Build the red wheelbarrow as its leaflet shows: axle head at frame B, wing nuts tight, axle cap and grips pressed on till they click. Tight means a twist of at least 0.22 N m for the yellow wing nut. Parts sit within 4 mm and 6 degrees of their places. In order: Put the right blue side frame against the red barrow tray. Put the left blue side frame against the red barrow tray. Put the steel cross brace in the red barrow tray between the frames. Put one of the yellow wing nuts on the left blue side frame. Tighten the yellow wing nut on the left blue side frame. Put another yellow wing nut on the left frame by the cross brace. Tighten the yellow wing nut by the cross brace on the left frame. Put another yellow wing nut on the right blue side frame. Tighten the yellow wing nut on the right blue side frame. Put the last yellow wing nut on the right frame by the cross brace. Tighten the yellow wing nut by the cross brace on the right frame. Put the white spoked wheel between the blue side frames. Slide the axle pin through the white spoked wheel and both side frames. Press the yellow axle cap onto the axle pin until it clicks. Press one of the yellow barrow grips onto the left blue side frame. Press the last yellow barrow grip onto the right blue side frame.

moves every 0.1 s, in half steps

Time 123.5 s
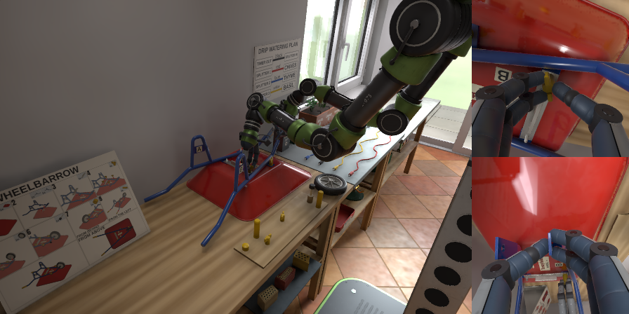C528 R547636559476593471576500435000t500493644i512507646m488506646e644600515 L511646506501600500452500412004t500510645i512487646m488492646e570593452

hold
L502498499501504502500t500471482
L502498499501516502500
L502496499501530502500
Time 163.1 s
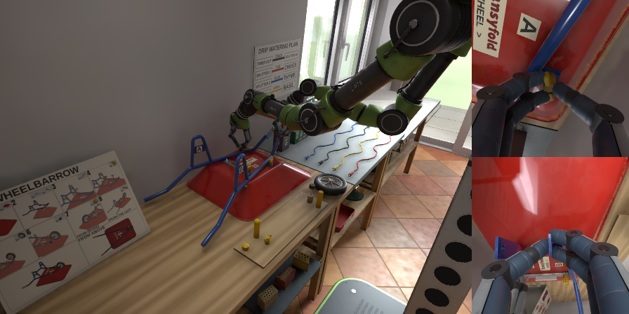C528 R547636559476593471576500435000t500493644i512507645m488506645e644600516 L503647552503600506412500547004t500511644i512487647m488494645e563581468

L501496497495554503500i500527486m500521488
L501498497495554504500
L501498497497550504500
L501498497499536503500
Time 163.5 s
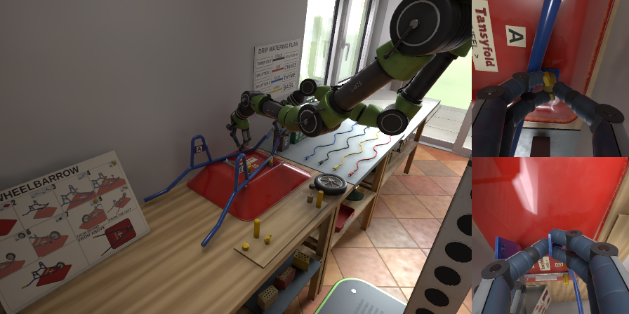C528 R547636559476593471576500435000t500493644i512507645m488506645e644600516 L503647552503600503428500570004t500511644i512486647m488495645e562581467

L501496497498522501500
hold
hold
hold
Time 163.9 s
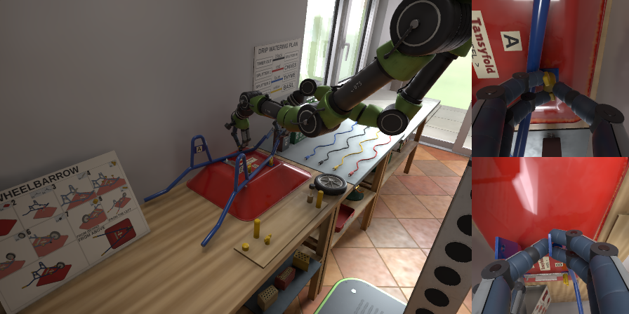C528 R547636559476593471576500435000t500493644i512507645m488506645e644600516 L503647552503600502435500576004t500511644i512486647m488495645e561581466

Li500529484m500520489
L502498499500500500500
hold
hold
hold
L502500499500500500500
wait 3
Lt500472484i500528485m500518490
L501498497498494501500t500486494i500514494m500509496
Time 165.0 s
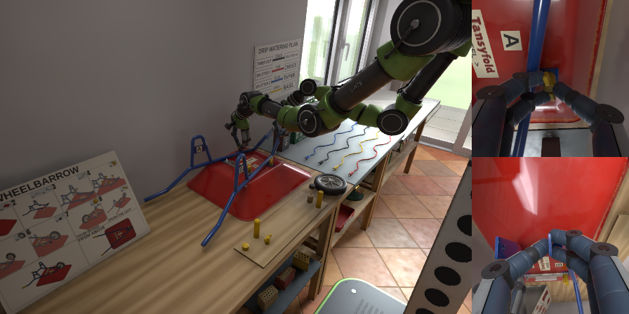C528 R547636559476593471576500435000t500493644i512507645m488506645e644600516 L503647552503600503434500575004t500511644i512486647m488495645e561581467

L501496497498484501500t500501500i500500501m500500501
L501496497496468502500t500502500i500498500m500499500
L501496497496454502500t500502500i500497500m500497500
L499498498496442502500t500502499i500496499m500497499
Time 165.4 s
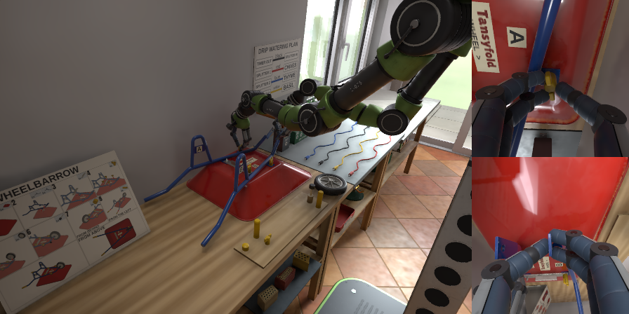C528 R547636559476593471576500435000t500493644i512507645m488506645e644600516 L503647552502600502425500566009t500515645i512485647m488493646e562581468

L499498498497438504500i500497499m500497499
L499498498497446504500i500499500
L500498500497458504500m500499500
L500498500496474502500t500499500
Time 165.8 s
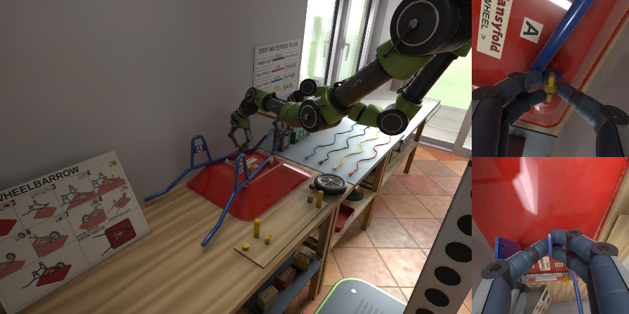C528 R547636559476593471576500435000t500493644i512507645m488506645e644600516 L503646552501600501409500541013t500516644i512482647m488489645e563578471

L500498500498486501500
hold
Lm500502499
hold
hold
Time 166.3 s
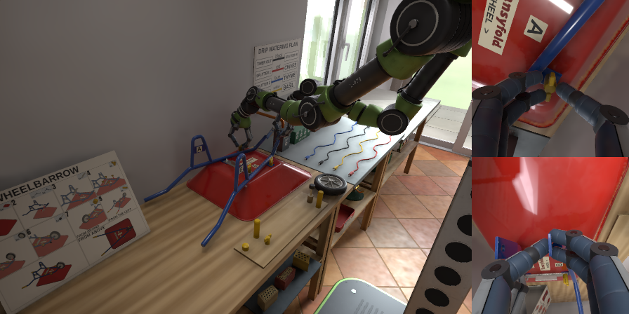C528 R547636559476593471576500435000t500493644i512507645m488506645e644600516 L503646552500600500406500535013t500515644i512482647m488489645e563577472

Lt500498501i500506499m500498501
Lm500497501
Lt500497501i500506499
L500500500t500502501i500505500
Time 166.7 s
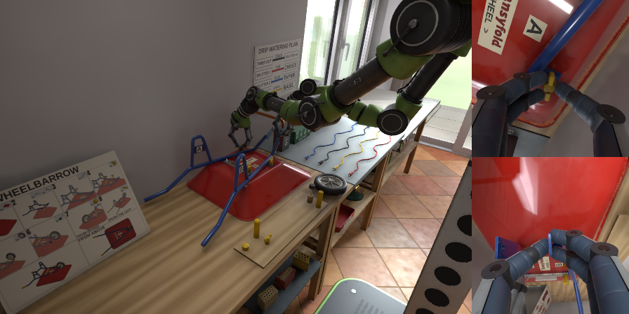C528 R547636559476593471576500435000t500493644i512507645m488506645e644600516 L503646552500600500406500535009t500514646i512488646m488486646e563577472

Lt500502500i500504500
Li500504501
Li500505500
Lt500493498i500504498m500504499
Lt500480491i500513493m500513495
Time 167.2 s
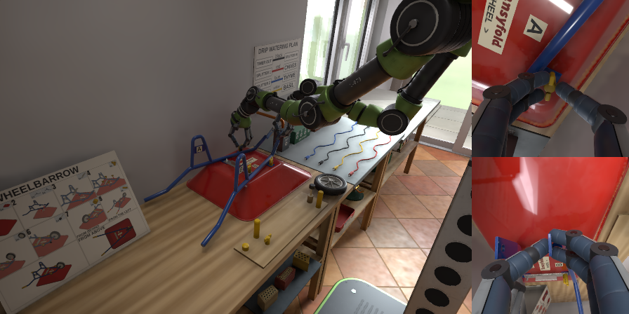C528 R547636559476593471576500435000t500493644i512507645m488506645e644600516 L503646552500600500406500535007t500513645i512491647m488487646e563577472

Lt500471483i500522487m500522489
Lt500471482i500524486m500522489
Li500525486m500522489
Lt500474485
hold
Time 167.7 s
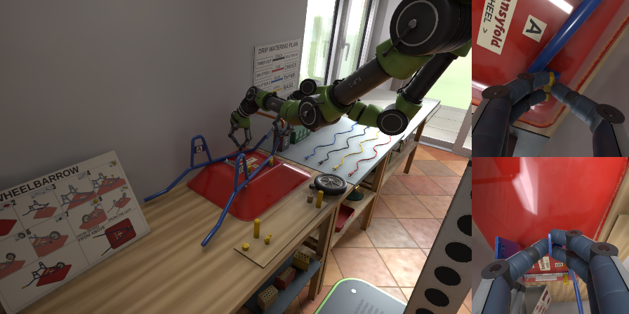C528 R547636559476593471576500435000t500493644i512507645m488506645e644600516 L502646552500600500406500535002t500509643i512492646m488489645e563577472

Li500524487
hold
hold
L504502498500514500500
L504502498499530498500i500525486m500523488
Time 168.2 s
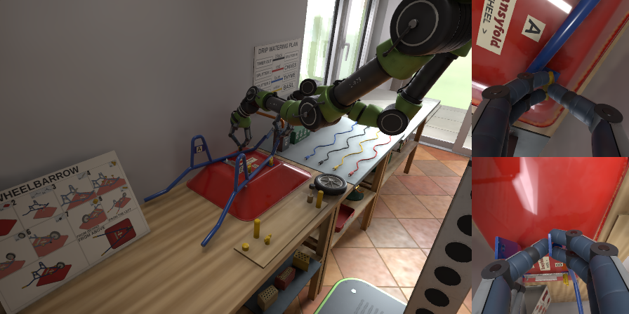C528 R547636559476593471576500435000t500493644i512507645m488506645e644600516 L502646552499600500407499538000t500505641i512491647m488489646e563577472

L502502499499542498500
L502502499499548498500
L502502499500550500500i500527485m500521489
L503502501500548500500
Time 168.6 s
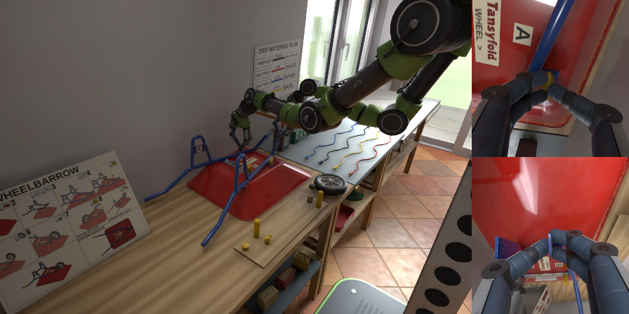C528 R547636559476593471576500435000t500493644i512507645m488506645e644600516 L502646552499600500419499559000t500506641i512489648m488491645e563579469

L503504501499540498500
L502504499499532498500i500529483m500519490
L502504499501524497500
L504504498501520497500
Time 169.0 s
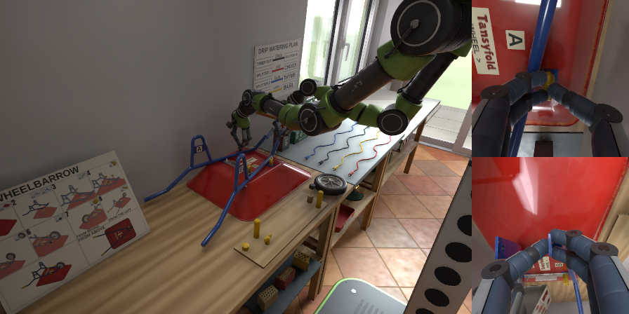C528 R547636559476593472576500435000t500493644i512507645m488506645e644600516 L502646552500600500430499571000t500506641i512489648m488491645e562580468

L504504500499518498500
L504504500499518498500
R500500500500500500500 L500500500500498500500
hold
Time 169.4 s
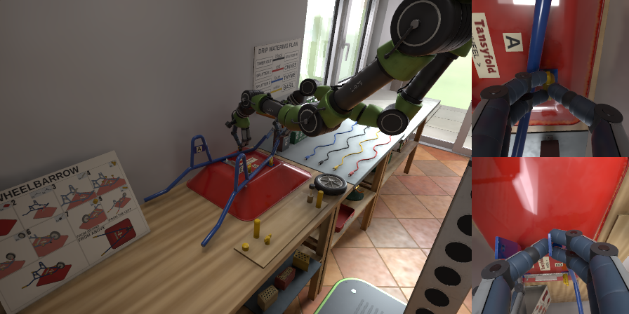C528 R547636559476593471576500435000t500493644i512507645m488506645e644600516 L502646552500600501433499574000t500506641i512488648m488491645e562581467

Li500530482m500517491
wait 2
Lt500484491i500523488m500513493
Lt500494497i500508497m500505498
Lt500501500i500499500m500499500
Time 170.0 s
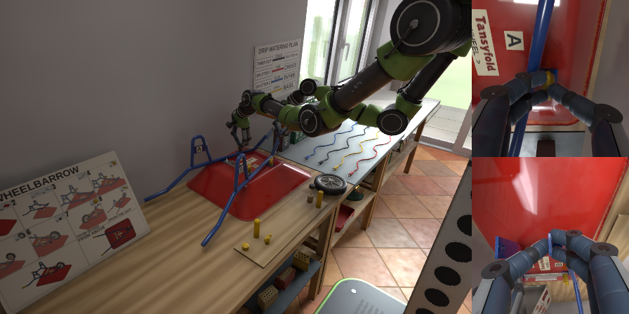C528 R547636559476593471576500435000t500493644i512507645m488506645e644600516 L502646552500600501431499572000t500506641i512488648m488491645e562581467

Lt500502500i500498500m500498500
Lt500504501i500497500m500497500
Lt500506501i500497500m500496500
Lt500515503i500490498m500491500
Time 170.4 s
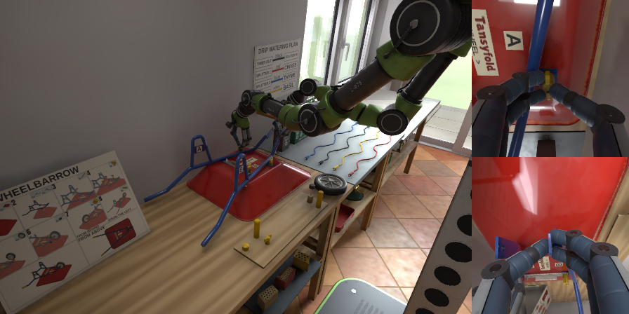C528 R547636559476593471576500435000t500493644i512507645m488506645e644600516 L502646552500600501431499572005t500508641i512484648m488488646e562581467

Lt500518504i500492498
Lt500512504i500495499m500493501
Lt500504502i500499500
hold
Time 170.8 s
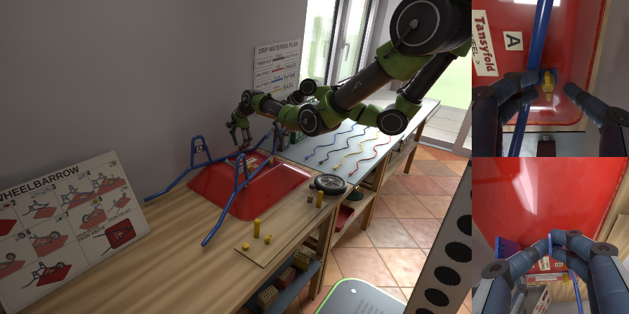C528 R547636559476593471576500435000t500493644i512507645m488506645e644600516 L502646552500600500431500573028t500523645i512478647m488479647e562581467

hold
hold
L501482497
L499464498
L497444499500498500500
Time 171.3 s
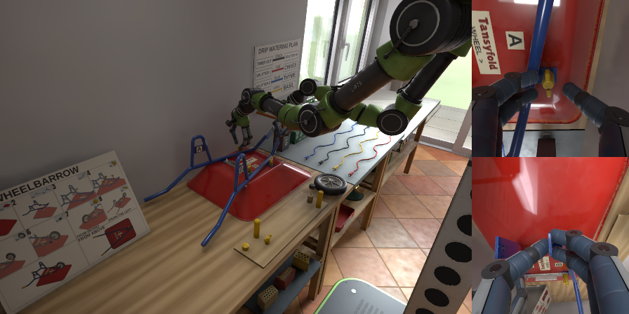C528 R547636559476593471576500435000t500493644i512507645m488506645e644600516 L502643552500600501431499573027t500523645i512478647m488479647e562581467

L499434494502492499500
L511442472506474499500
L529456444512454497500
L552478409513436496500
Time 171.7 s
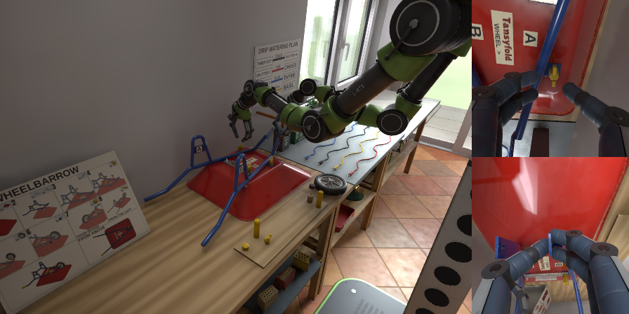C528 R547636559476593471576500435000t500493644i512507645m488506645e644600516 L504635548500600504421497562027t500523645i512478647m488479647e564584464

L568494383513428496500
L578506365512426497500
L580510357510428497500
L579508354510430497500
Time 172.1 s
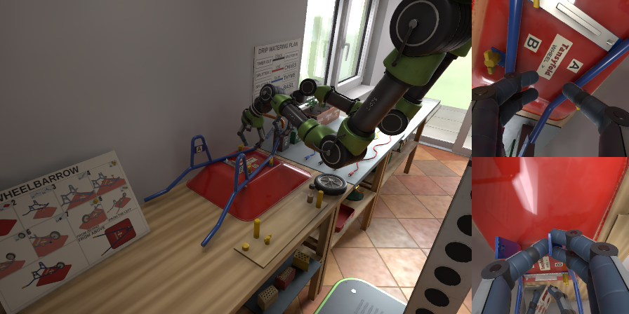C528 R547636559476593471576500435000t500493644i512507645m488506645e644600516 L514635531499599511405496532027t500523645i512478647m488479647e576596447

L578506352508432498500
L572504350508432498500
L569504347508432498500
L564502345508430498500
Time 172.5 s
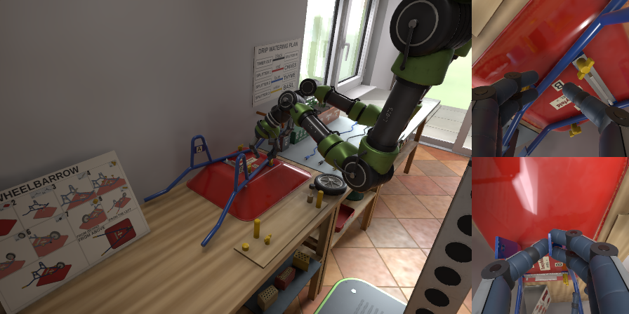C528 R547636559476593471576500435000t500493644i512507645m488506645e644600516 L526635505495599516400496491027t500523645i512478647m488479647e588603429

L559502345506428499500
L552504344506424499500
L546508345507420501500
L537514349507416501500
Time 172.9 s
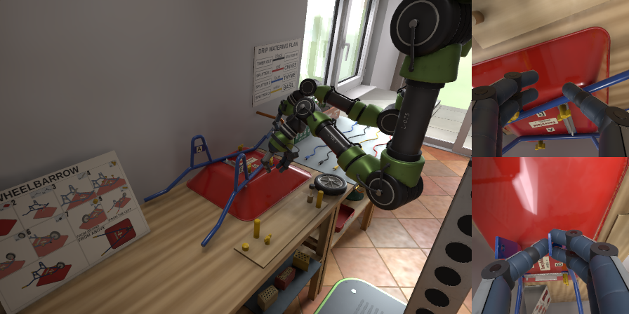C528 R547636559476593471576500435000t500493644i512507645m488506645e644600516 L534636481488598517412498453027t500523645i512478647m488479647e599604411

L527522356508414503500
L517534368508414503500
L506546378506414504500
L494558390504414505500
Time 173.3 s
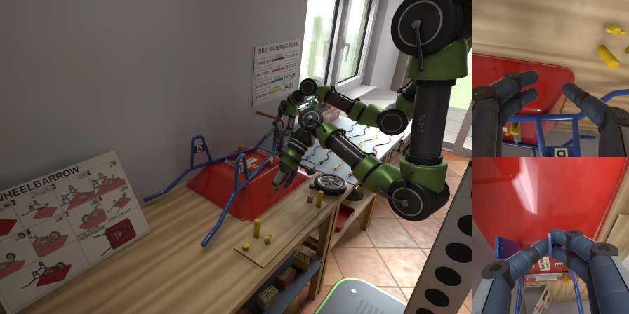C528 R547636559476593471576500435000t500493644i512507645m488506645e644600516 L536641461479597515442500418027t500523645i512478647m488479647e608602400

L485568399503414507500
L478578407504414509500
L476580412503416510500
L478572417502422513500
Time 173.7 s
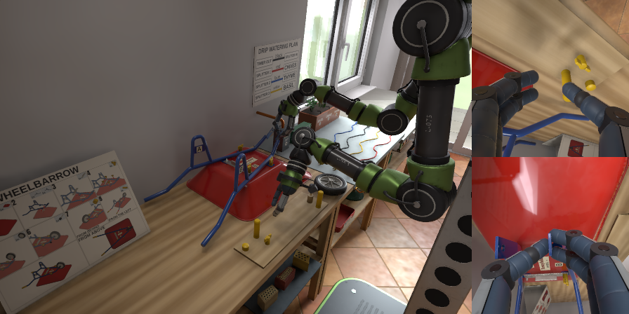C528 R547636559476593471576500435000t500493644i512507645m488506645e644600516 L532653446470595505485501401027t500523645i512478647m488479647e612602399

L483558424500432513500
L491536435499448512500
L498518450498462510500
L502506468497478508500
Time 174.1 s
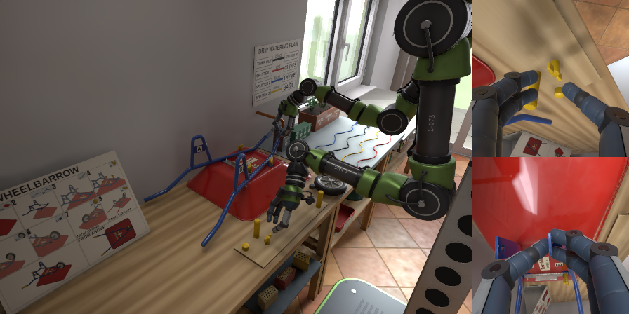C528 R547636559476593471576500435000t500493644i512507645m488506645e644600516 L530659436464593496513501401027t500523645i512478647m488479647e614602401

hold
hold
hold
hold
L496516500
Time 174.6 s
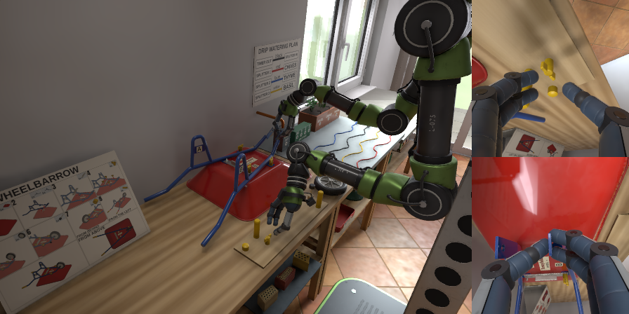C528 R547636559476593471576500435000t500493644i512507645m488506645e644600516 L531659435463593494516500401027t500523645i512478647m488479647e614601400

L489532501501500497500
L484548499
L481554498
L482552495
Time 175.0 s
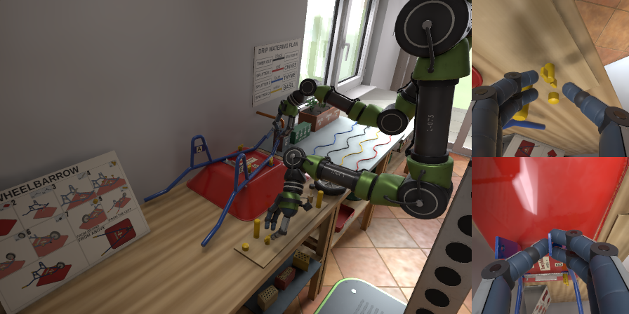C528 R547636559476593471576500435000t500493644i512507645m488506645e644599516 L529665435464593494516500401027t500523645i512478647m488479647e613602402

L485544496
L492528497
hold
hold
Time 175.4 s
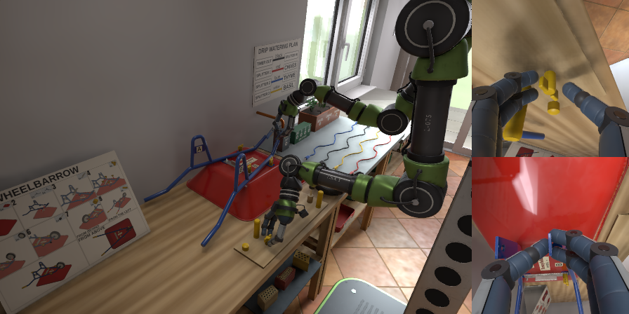C528 R547636559476593471576500435000t500493644i512507645m488506645e644600516 L527671435464593494516500401027t500523645i512478647m488479647e611602404

L500500500
L500500500
hold
Lt500496500i500504500m500504500
Li500505500m500505500
Lt500496500i500505500m500505500
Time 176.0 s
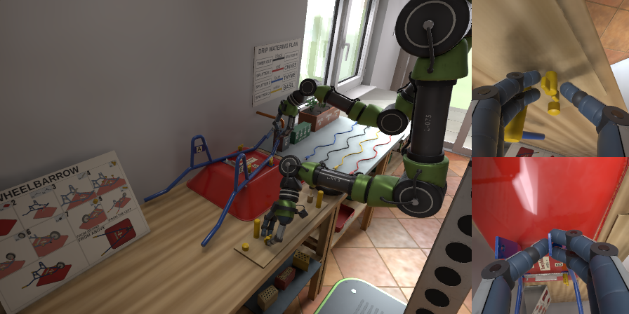C528 R547636559476593471576500435000t500493644i512507645m488506645e644600516 L526671435464593494516500401022t500520645i512481647m488481647e611602404

Lt500496500i500505500m500505500
Lt500496500i500505500m500505500
Lt500496500i500505500m500505500
Lt500496500i500505500m500505500
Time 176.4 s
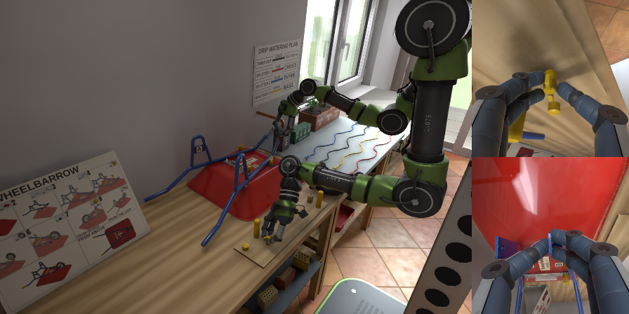C528 R547636559476593471576500435000t500493644i512507645m488506645e644600516 L526671435464593494516500401011t500515645i512487647m488487647e611602404

Lt500496500i500505500m500505500
Lt500501500i500501500m500506500
Lt500501500m500506500
Lt500497499i500504499m500502499
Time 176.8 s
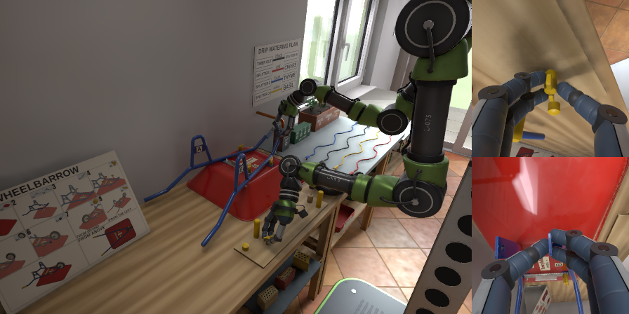C528 R547636559476593471576500435000t500493644i512507645m488506645e644600516 L526671435464593494516500401009t500516646i512488647m488493647e611602404

Lt500489496i500508497m500504497
Lt500486494i500511496m500506496
Lt500487495
Lt500489496m500507497
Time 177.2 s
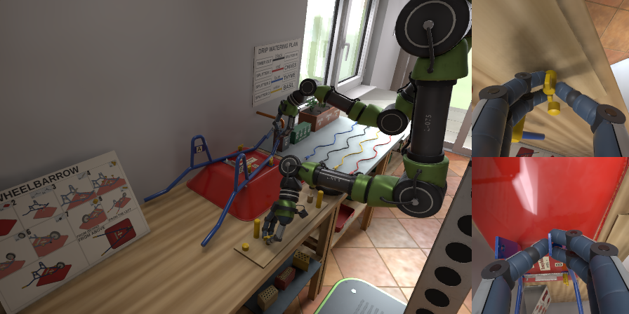C528 R547636559476593471576500435000t500493644i512507645m488506645e644600516 L526671435464593494516500401006t500513645i512488647m488492646e611602404

hold
Ri500475486m500474484 Lm500508497
hold
hold
L500480500
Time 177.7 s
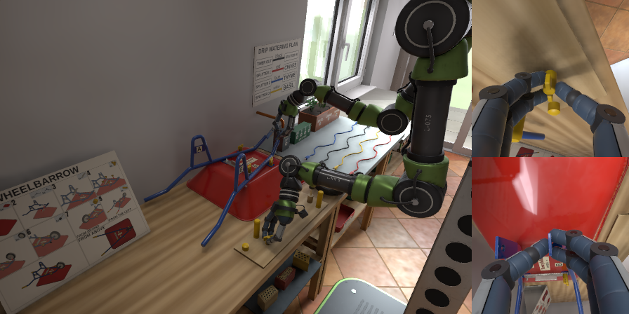C528 R547636559476593471576500435000t500493644i512507645m488506645e644600516 L526671435464593494516500401006t500513645i512488647m488492646e611602404

L500462500
L497440499498502501500
L493426495496504502500
L480406481494506505500
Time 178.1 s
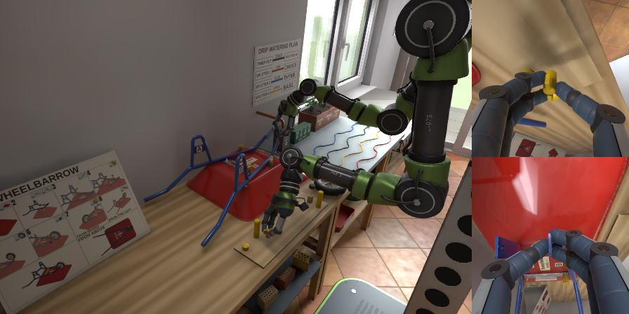C528 R547636559476593471576500435000t500493644i512507645m488506645e644600516 L526662434463593494515499401006t500513645i512488647m488492646e612602404

L463388469488510508500
L445372464485514510500
L429364472481518511500t500488495i500512495m500509496
L415366494484520512500t500487494i500513494m500510495
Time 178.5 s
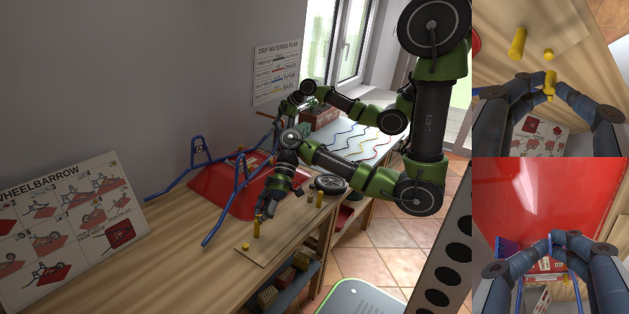C528 R547636559476593471576500435000t500493644i512507645m488506645e644600516 L517643430458590490507492401006t500513645i512488647m488492646e611603405

L404376522485520511500t500485493i500515494m500511495
L396396556492520511500
L395416586495520509500
L401438612501520506500t500490496i500511495m500507497
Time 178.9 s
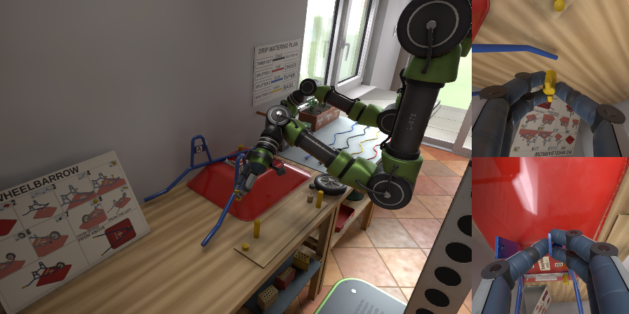C528 R547636559476593471576500435000t500493644i512507645m488506645e644600516 L501627438453588491497488401005t500512645i512489647m488492646e599604414

L408454628504520505500
L419468641510518502500
L429476649511516499500t500489496m500508497
L441484655513516498500t500488495i500513495m500509496
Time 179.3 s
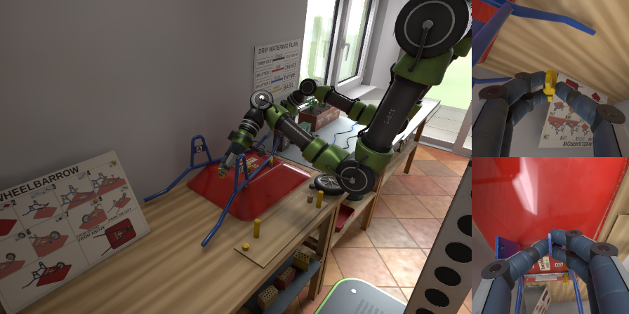C528 R547636559476593471576500435000t500493644i512507645m488506645e644600516 L488622460452588499488492401006t500513645i512489647m488492646e583603426

L450490659512514497500t500486494i500514494m500510495
L461496665513514496500t500485493m500511495
L473500666513512494500
L485508667512510492500
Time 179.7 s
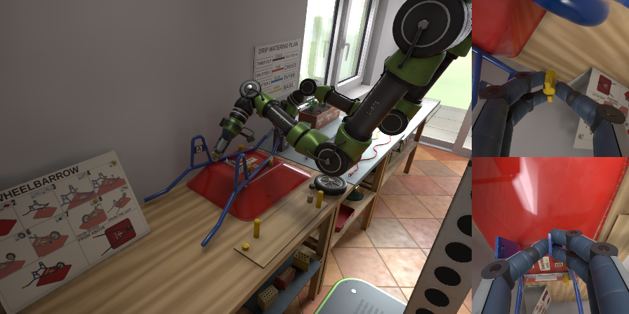C528 R547636559476593471576500435000t500493644i512507645m488506645e644600516 L482621486454589507481498402005t500512645i512489647m488492646e571598440

L496514668511508490500
L509524667510506489500
L522534662507504488500
L535548647505500487500
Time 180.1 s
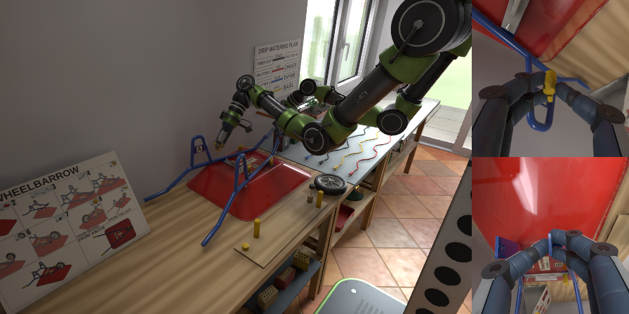C528 R547636559476593471576500435000t500493644i512507645m488506645e644600516 L483626512460591512478503403005t500512645i512489647m488492646e564589454

L543560628503498488500
L540570592500498491500
L529574557499498494500
L517568527500498496500
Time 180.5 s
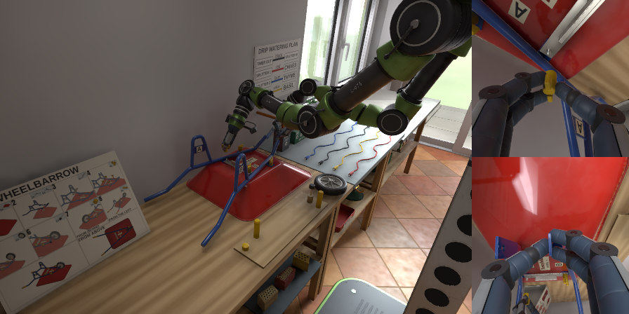C528 R547636559476593471576500435000t500493644i512507645m488506645e644600516 L488635526464593511479504402005t500512645i512489647m488492646e561582466

L510556511
L505536502
Lt500488495i500513494m500509496
Lt500490496i500511495m500507497
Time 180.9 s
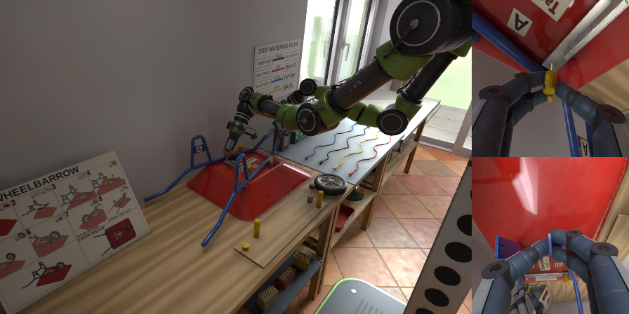C528 R547636559476593471576500435000t500493644i512507645m488506645e644600516 L489643528465593511480505402005t500513645i512489647m488492646e561580467

hold
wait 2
L499500498
L498502496
L498504496501500502500
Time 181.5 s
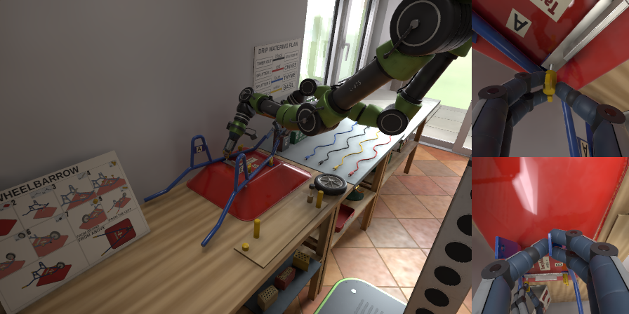C528 R547636559476593471576500435000t500493644i512507645m488506645e644600516 L489643527465593512480505402006t500513645i512488647m488492646e561580467

hold
L501506497
L501506497
L502508499
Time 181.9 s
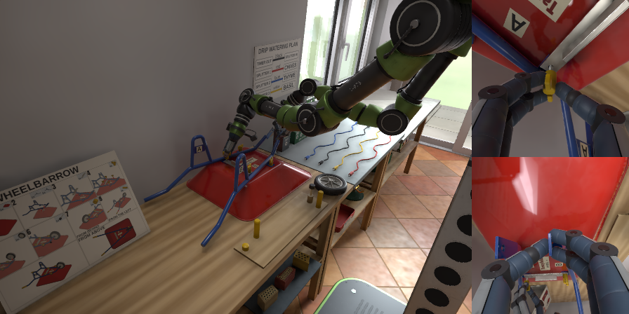C528 R547636559476593471576500435000t500493644i512507645m488506645e644600516 L489644527464593512480505402006t500513645i512488647m488492646e561581467

L502510499
L502510499
L501508497
L501508497
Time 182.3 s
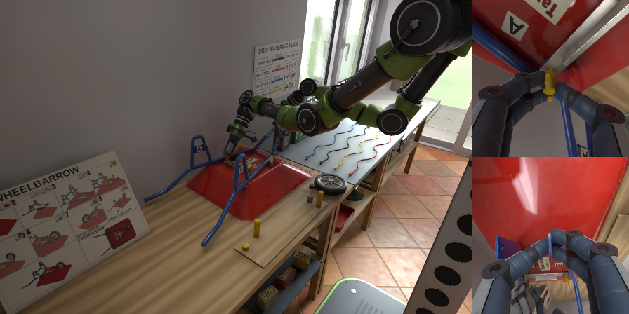C528 R547636559476593471576500435000t500493644i512507645m488506645e644600516 L489646527464593512480505402006t500513645i512488647m488492646e561580467

L501508497
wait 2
L501502497t500489496i500513495m500509496
Lt500490496i500512495
Lt500488495i500513495m500510496
Lt500487494i500514494m500511495
Lt500486494i500515494
